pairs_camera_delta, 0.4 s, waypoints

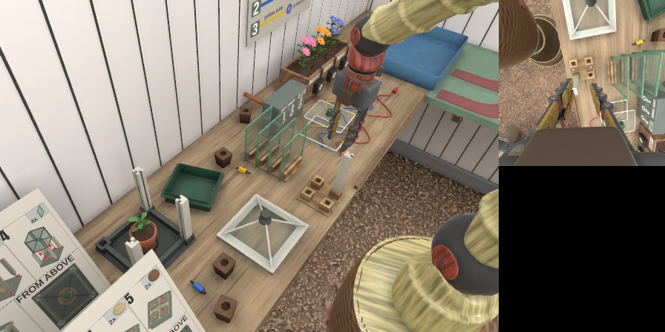R 233 -75 963, -6 69 73, -72 -53 45, 36. Camera 879, 5 -69 -72

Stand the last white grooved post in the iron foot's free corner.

position x=+38 y=+17 z=+29 rotation rx=+0.3 ry=-4.1 rz=-5.1
